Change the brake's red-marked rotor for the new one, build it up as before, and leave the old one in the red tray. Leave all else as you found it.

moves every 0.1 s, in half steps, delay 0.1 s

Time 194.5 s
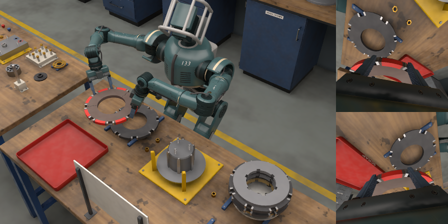C543 R401818643516594470590499543084e394786732 L444818606469594512467501406084e525772559

B504465500
B503466500
B503467499
B503469499
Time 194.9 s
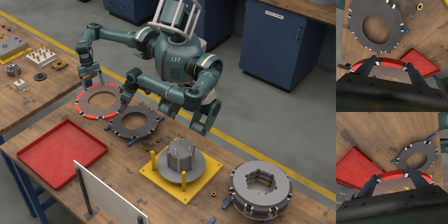C543 R390818651516594470590499543084e385786739 L433818614469594512467501406084e515772566

B503471500
B503472500
B503473500
B503475500
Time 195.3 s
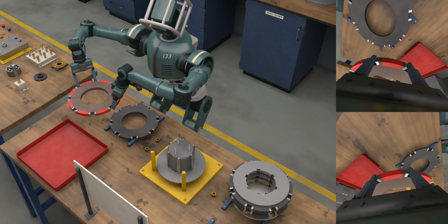C543 R380818659516594470590499543084e374786747 L423818621469594512467501406084e504772574

B503478500
B502480500
B502481500
B502483500
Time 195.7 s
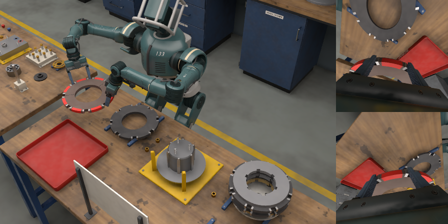C543 R371818665516594470590499543084e364786754 L414818628469594512467501406084e494772581

B502485500
B501487500
B501490500
B501492500
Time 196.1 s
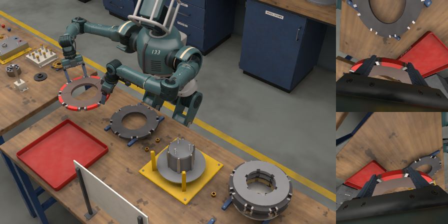C543 R366818668516594470590499543084e359786758 L409818631469594512467501406084e489772584

B501494500
hold
hold
hold
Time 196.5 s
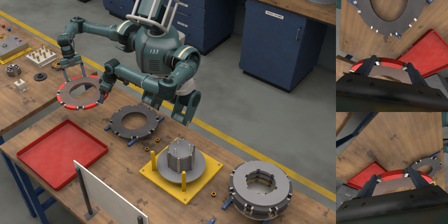C543 R365818669516594470590499543084e358786759 L408818632469594512467501406084e488772585

R493506482500500500500 L495506482500500500500
R482518463 L484518463
R473530441 L477530441
R468536428498500504500 L472536429
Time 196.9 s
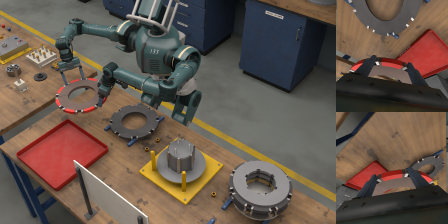C543 R363821664517594471590498543084e357786754 L405821626469594513467502406084e488773584

R466538424496500504500 L470538424
R464538424 L470540424496500502500
R464538422 L470540424
R464538422498500504500 L470540422
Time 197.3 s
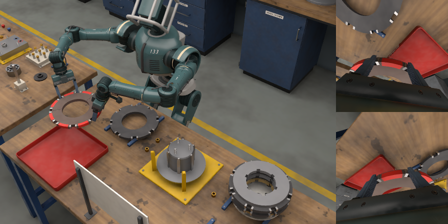C543 R354832644517594470590498544084e353790735 L397831608468594512468501405084e487782583

R462538424498500504500 L470538424
R462538424e506506422 L470538424496500500500
R462538424 L470538424
R462536424498500506500 L472538423
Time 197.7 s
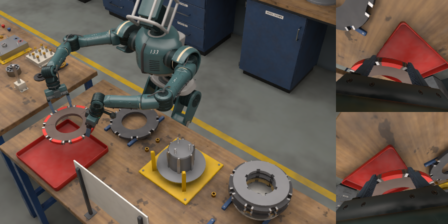C543 R348840629518594470589497545084e354792721 L390840593468594512468502405084e484787585

R462536428 L472538425496500500500
R466540436 L474542431
R474552455 L483552451
R483562477 L492562472
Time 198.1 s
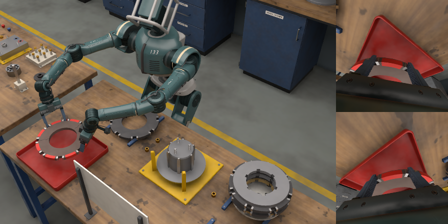C543 R341852612517594470589498545084e361798698 L383852577468594512469501405084e473796591

R490564495 L499564490
R494558500 L504558496
R494544502 L504544498
R494530504 L504530498
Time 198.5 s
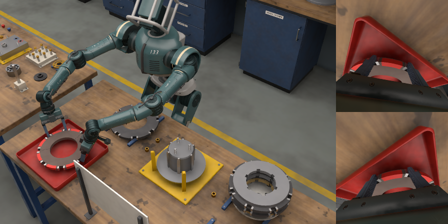C543 R340865611517594470589498546084e364803695 L382864576467594512469501405084e471801593

R494520504 L504522500
R494516504 L504516500
R494508504 L504508500
L504500500
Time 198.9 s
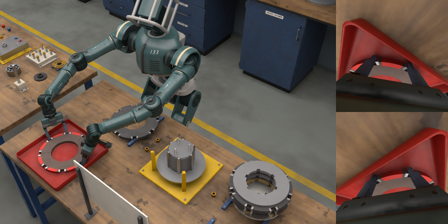C543 R340870611516594469589500546084e365806694 L382870576467594511469500405084e470805594

hold
hold
R494504504500502502510 L504500500498502498510
R494504504500502502507 L504500500498502498507
hold
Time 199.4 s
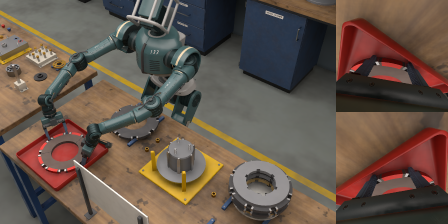C543 R339870611515594469589500545094e365806694 L383870575467594511469500405091e470805594

hold
R498492506 L504490498500500500500
R495474510 L510470495
R493454516 L518448497500498500500
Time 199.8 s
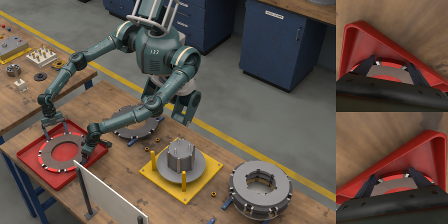C543 R339868612515594469589500545091e364806695 L383868575467594510469500405091e471804594

R491444521500502500500 L524436499500492498500e535456472
R492448529502518500500 L521444511500472496500
R494462542504540502500 L514466531500446494500
R495474552506558502500 L511484547500426492500
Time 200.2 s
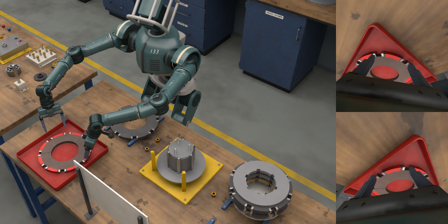C543 R337858617511594469593500536091e360800702 L388856577468595505484500401091e478796588

R497484558508570500500 L509490554501416490500
R499492560510578499500 L509494556503412490500
R499498564512586497500 L509496564506406492500
R502496570512592495500 L510496570508398492500
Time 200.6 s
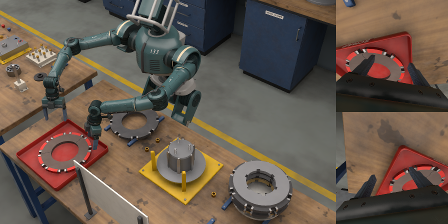C543 R337855632493597475596500474091e354795719 L390854591480597488553500415091e475788589

R504494576512596493500 L510494576510392491500
R504494578510600491500 L510494580512390493500
R506494578508602492500 L511494584514388497500
R508496578507602490500 L511494584514388499500e473496523
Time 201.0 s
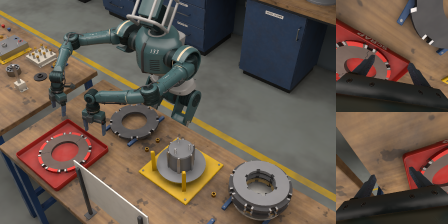C543 R338853649486599491553500415091e353793729 L393853608497599487598501482091e466787596

R508494578505600488500 L509496584514388501500e475496521
R508494576501600486500 L506496582512390505500
R510494574499600486500 L504496574510402507500
R510496572497600488500e507496564 L503496556508424506500
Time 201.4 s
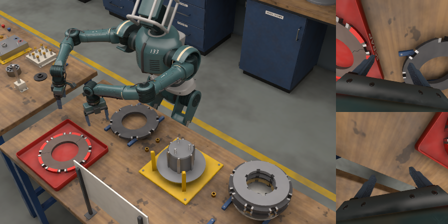C543 R339852666493600501479499402091e354792740 L395852626501600497581501558091e463787599

R509496562497586490500e509494560 L502498534506452504500
R506496546496564492500e508494546 L501500516504480502500
R504498528498540496500
R503498512500518498500 L500500498500500500500
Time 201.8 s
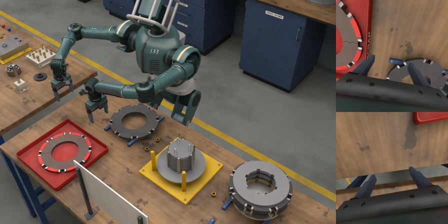C543 R341851677499600500435499424091e356791751 L395852630500600500567500575091e463787599

hold
hold
hold
hold
B498504500
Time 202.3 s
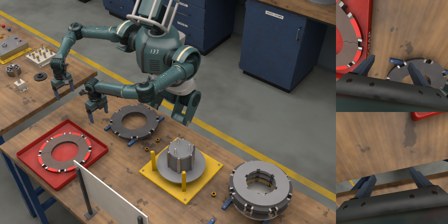C543 R341851677500600500433500426091e356791751 L395852630500600500567500575091e463787599

B495509500
B493513500
B491517500
B489521500
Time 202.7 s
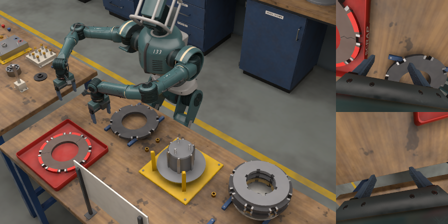C543 R347851675500600500433500426091e361791749 L401852629500600500567500575091e468787598

B488525500
B486528500
B484531501
R500500500 B483533501
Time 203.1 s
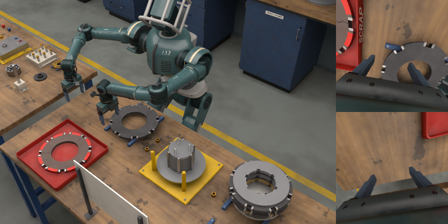C543 R360851672500600500433500426091e375791746 L414852625500600500567500575091e482787594

B482535500
B482536500
B481537500
B481537500
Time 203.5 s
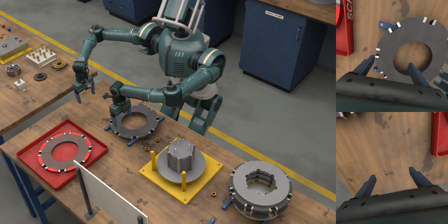C543 R377851667500600500433500425091e392791741 L431852620500600500567500575091e499787589

B481536500
B482536501
B482535501
B483533500
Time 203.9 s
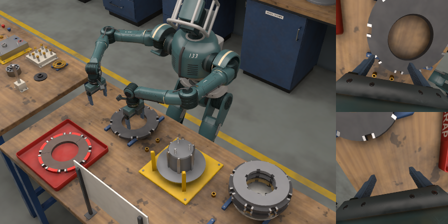C543 R395851662500600500433500425091e409791736 L449852616500600500566500575091e517787585

B485530500
B486527500
B487524500
B489521500
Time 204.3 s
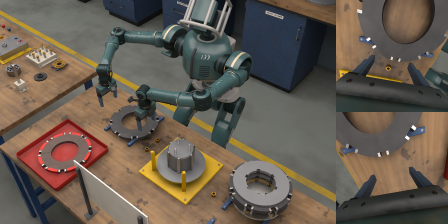C543 R407851659500600500433500425091e420791733 L461852613500600500566500575091e527787582

B492517500
B494513500
B496508500
B498504500
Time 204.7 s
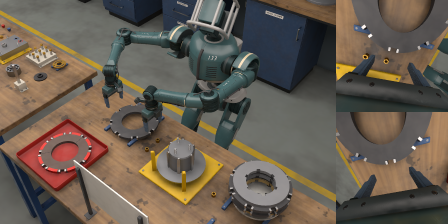C543 R415851657499600500433500425091e429791731 L469852610500600500566500575091e537787580

hold
hold
hold
hold
R498524500 L498524500
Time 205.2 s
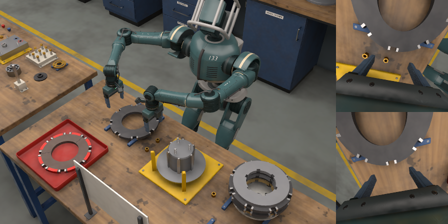C543 R415851657500600500433500425091e429791731 L469852610500600500566500575091e537787580

R498552500 L496550500
R496570500 L496566502
R498570500 L494566502
R506548494 L488548509
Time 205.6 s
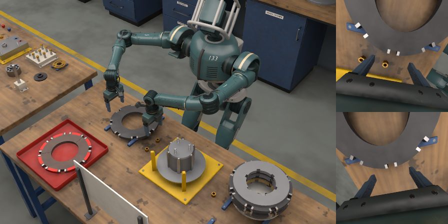C543 R414863657500600500433500425091e429795729 L468863611500600500566500575091e535794581

R515524485 L483524515
R517506485 L483506515
R513494487 L485492513
R515472485 L485470513
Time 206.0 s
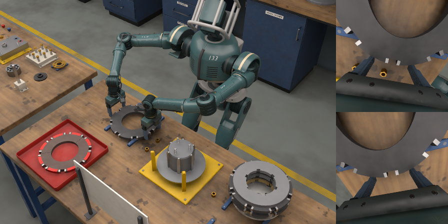C543 R416868655499600501434500425091e429797728 L466867612502600499567499575092e532796584

R515444485 L485442515
R517410485 L487410517
R517392483 L487390517
R519384479 L489382513
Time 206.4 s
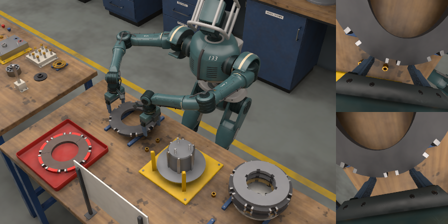C543 R416855656498600502433500426091e429792729 L466855612503600498567500574092e533788583

R525384473 L494382506
R536390460 L506388494
R547400445e493462452 L517398479
R560418427e495458438 L530416462
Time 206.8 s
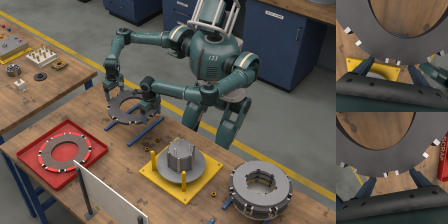C543 R418833652498600503433501426091e428786724 L469833608503600498567500574092e538776580

R571436412e496468424 L541434448
R579456404e499478412 L549456439506498506500
R583472401 L553472435
R583486399 L555484435
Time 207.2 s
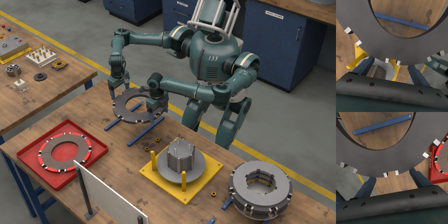C543 R430823636498600503434501425092e428780706 L480823592502600498567500574092e553773570

R583488397492500496500 L554488433
R583490399 L554490433
R583490399 L554492433
R583490399 L554492433
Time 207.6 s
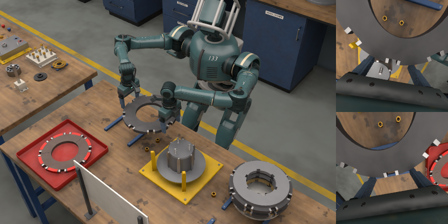C543 R444822618498600503434501425092e432779687 L495822574502600498567500574092e570775562

R583490401 L554490433
R583490401 L554490433
R583490401 L554490433
R583490401492504496497 L554490431
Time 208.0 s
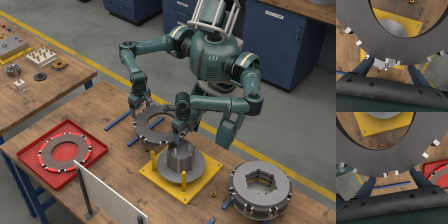C543 R459822599498600503435501424092e442778667 L509822555502600498566500575092e584777560

R581490401 L554490431
R579490406 L551490435504502504500
R573490414 L545492443
R557498435 L530500464
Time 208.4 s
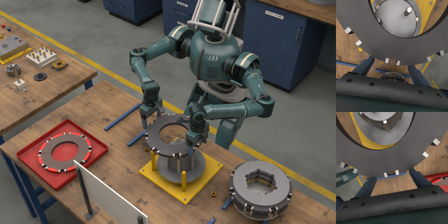C543 R471822583499600503435501424090e454777654 L521822539502600498566500575092e592778559

R540508456 L513508485
R527506475 L496502502
L489494511
hold
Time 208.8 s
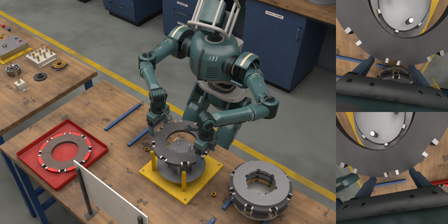C543 R478825574498600502435500424090e464778647 L528825531502600499565499576092e596780559

hold
R514506491 L483506515
R514522493496508496500 L481522515502506506500e494500498
R514528493 L481528515e496506498
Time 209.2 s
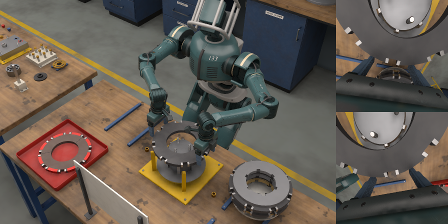C543 R478826574498600501435500424090e464779647 L528826531502600499565500576092e596780559

R514526491 L483524515502506506500e498512498
R516522491 L485522515e498512498
R516520491 L485518517e496506498
R514520491 L485518517
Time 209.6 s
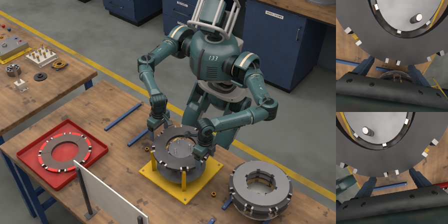C543 R478834574498600501434500425090e462783647 L527835530502600499566499575092e596783559

R516518491 L485516517
R516506491 L487508517504506504497
hold
R516490491
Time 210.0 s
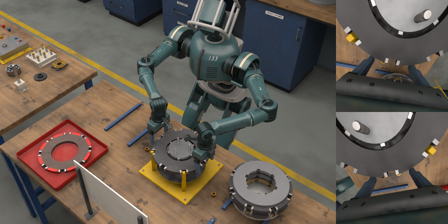C543 R477839575498600502434500425090e462785647 L527839531502600499566500575092e596784559

hold
hold
hold
R515512489 L487514517
R515536489 L487538517
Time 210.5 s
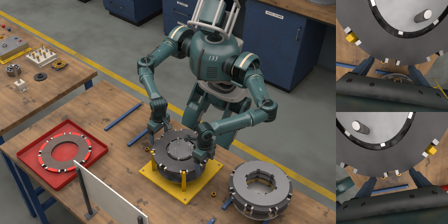C543 R477840575498600501434500425090e462786647 L527840531502600499566500575092e596785559

R515558489 L487560517
R515566489 L487568517502506504500
R516560491 L487560517
R514542491 L487544517
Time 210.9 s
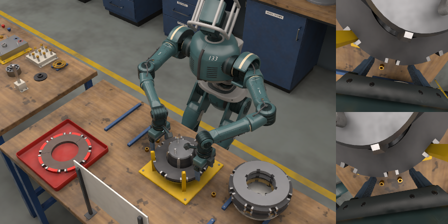C543 R478855575498600502434500425090e462794647 L527855531502600499566499575091e595791558

R512524491 L489526515
R510510495 L493512510
R500504504 L502506502
R491498511 L512500493
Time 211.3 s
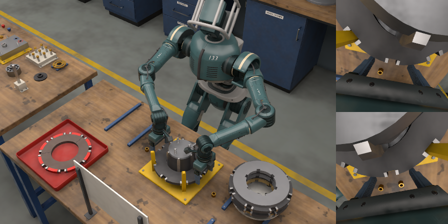C543 R478859575499600500433500425089e461796648 L527859531500600499567500575089e596792559

R485478513 L516478491
R492450506 L508450494
R498422502 L502424498
R498406500 L500406500
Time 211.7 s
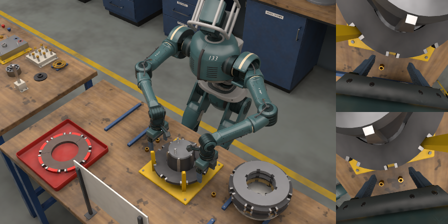C543 R476849577500600500433500426089e458791650 L529850529500600500568500574089e598789559

R500398500 L500396500
R502400502 L502400504e498456502
R516412505500498500500 L515414513500496500500
R533430510500496500500 L534432528500494500500
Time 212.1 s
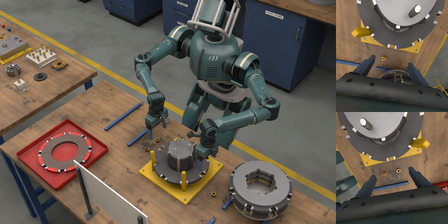C543 R476830577500600499433499426089e458783650 L530830530500600500568500574089e598782559

R551460517502492500500 L552460543502492500500
R565486524502490500500 L567486556502490500500
R572500526500488500500 L573498560500488500500
R574500528500488500500 L573500562500488500500
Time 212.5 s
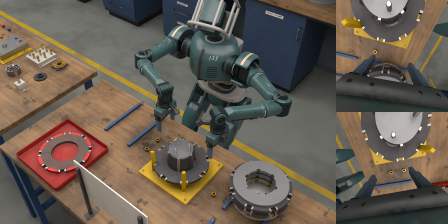C543 R488823582500600500437500422089e459777650 L542823540500600500563500578089e611780562

R576500528500488498500 L573500562502488500500
R574500526500490498500 L569502560502488500500
R557500521500492500500 L555502549502490500500
R539500514500494500500 L538500534502494500500
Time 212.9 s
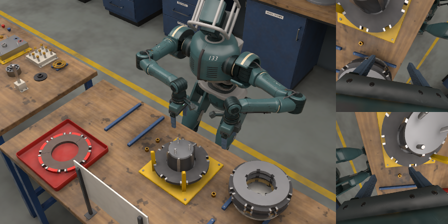C543 R505823588499600500445499417089e461777649 L559823554500600500555501584089e631784570

R520500507 L519500517
hold
hold
hold
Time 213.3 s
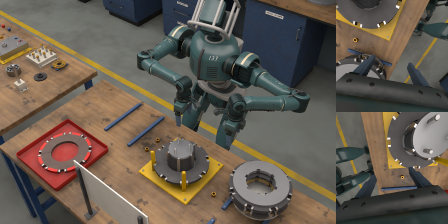C543 R508823589500600500446500416089e462776648 L561823556500600500554500584089e633785572

hold
B500502500
B501505500
B502509500
B503513500
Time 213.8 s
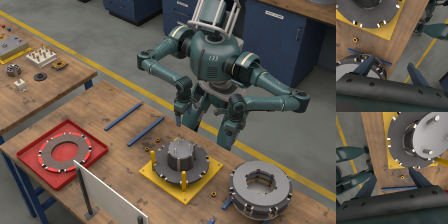C543 R509823588500600500446500416089e463777647 L562823555500600500554500584089e635784570

B503516500
B504520500
B504523500
B505526500
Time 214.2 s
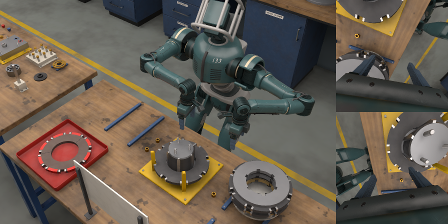C543 R513823582500600500446500416089e469777640 L567823549500600500554500584089e640784563

B505528500
B506530500
B506532500
B507535500
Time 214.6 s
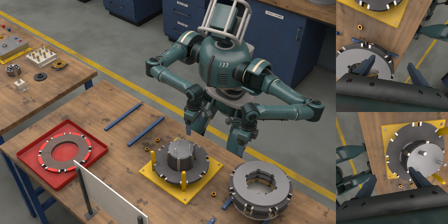C543 R521823571500600500446500416089e477777629 L575823539500600500554500584089e648784552

B507536500
B507537500
B507538499
B507538499
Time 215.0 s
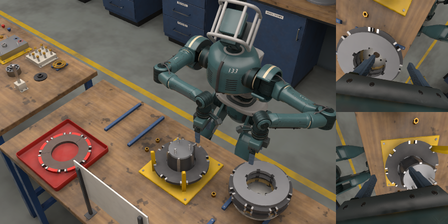C543 R530823560500600500446500416089e484777619 L584823527500600500554500584089e656784543

B508538500
B508537500
B507536500
B506535500
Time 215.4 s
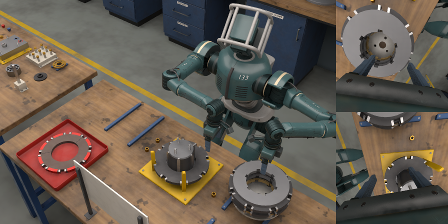C543 R541823545500600500446500416089e497777603 L595823512500600500554500584089e668784525

B506534500
B506533500
B506530500
B506527500
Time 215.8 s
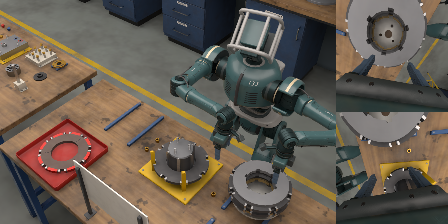C543 R551823533500600500446500416089e506777591 L604823500500600500554500584089e677784514

B505525500
B504522500
B503519500
L500500502 B503515500
